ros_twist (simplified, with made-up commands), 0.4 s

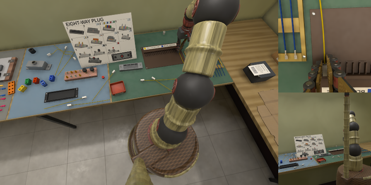R 494 -439 30, -1 -3 -100, 29 96 -3, 9. Base. Camera 29 158 737, 37 -20 -91, -47 -88 0

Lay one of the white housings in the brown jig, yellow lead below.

twist: {linear: {x: 0.000, y: 0.000, z: 0.000}, angular: {x: 0.00, y: 0.00, z: 0.00}}
gripper: {position: 0.016}
cmd_vel: {linear: {x: 0.000, y: 0.000}, angular: {z: 0.000}}
